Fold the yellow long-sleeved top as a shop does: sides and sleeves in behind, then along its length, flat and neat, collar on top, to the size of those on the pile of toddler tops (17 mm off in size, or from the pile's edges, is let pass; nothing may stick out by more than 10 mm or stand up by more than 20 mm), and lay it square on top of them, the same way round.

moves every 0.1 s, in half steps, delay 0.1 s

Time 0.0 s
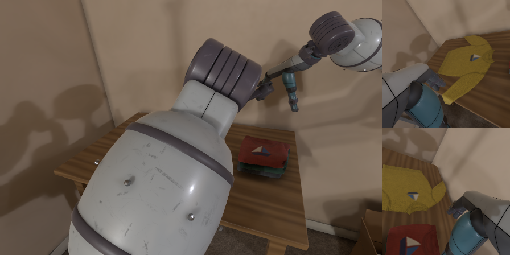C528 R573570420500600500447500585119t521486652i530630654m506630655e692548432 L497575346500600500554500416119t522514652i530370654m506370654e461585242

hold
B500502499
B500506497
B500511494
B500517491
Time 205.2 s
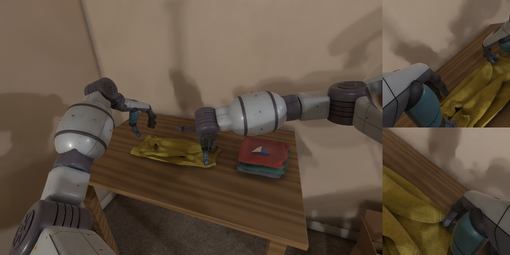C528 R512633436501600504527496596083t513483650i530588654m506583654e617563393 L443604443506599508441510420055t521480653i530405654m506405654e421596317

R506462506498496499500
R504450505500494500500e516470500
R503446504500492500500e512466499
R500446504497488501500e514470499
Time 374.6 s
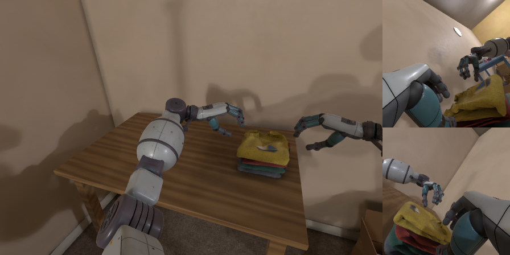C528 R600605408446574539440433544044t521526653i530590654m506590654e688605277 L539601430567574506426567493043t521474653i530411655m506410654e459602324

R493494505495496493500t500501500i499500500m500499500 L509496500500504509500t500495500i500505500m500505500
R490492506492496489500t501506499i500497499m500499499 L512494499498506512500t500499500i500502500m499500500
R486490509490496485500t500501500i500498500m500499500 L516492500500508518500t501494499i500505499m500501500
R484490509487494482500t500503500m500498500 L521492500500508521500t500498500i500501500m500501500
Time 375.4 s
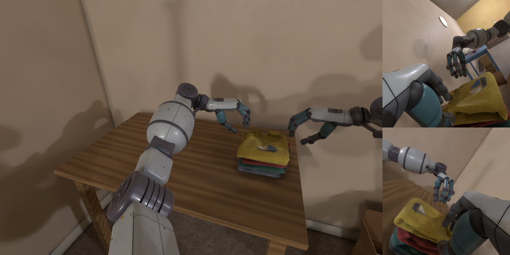C528 R595603411459588526426452547029t522535652i530584654m506584654e684592288 L545599429549587499413549501029t522466653i530419655m506416654e466591331

R480494512486494479500 L522494501503510524500e532454521
R480496512487494477500 L523498499502510526500
R478498511489494478500e468450539 L525498500504510527500
R477500513489494478500 L528500499504510527500
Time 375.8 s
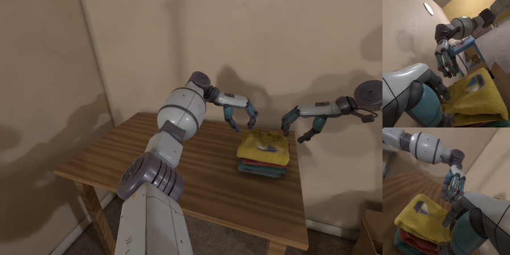C528 R591602413474596513416471546034t521531653i530586654m506586654e675580299 L549599429529596497405529510030t522467653i530417654m506416654e475579336

R477504513488492476500 L528504499503510529500
R475510514486492475500 L528512499505510530500
R480516512491494479500 L521520500505508525500
R487520507494496486500 L512524499502506517500
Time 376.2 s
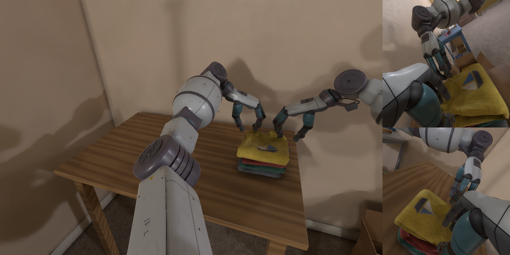C528 R587603415489599504411488544035t521531653i530586654m506586654e667573306 L554600429511599498402511517030t522467653i530417654m506416654e483573338

R495526502 L507528499502502508500
R499526502 L504534500
R502526501 L500532500
R500518500 L499520502
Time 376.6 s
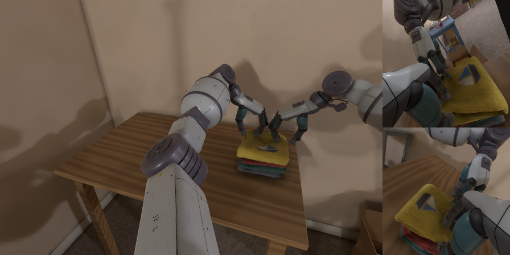C528 R586609416495600502409495542035t521531653i530586654m506586654e663574309 L555608429503600500402503519030t522467653i530417654m506416654e486574338

R500510500 L498510499
hold
hold
hold
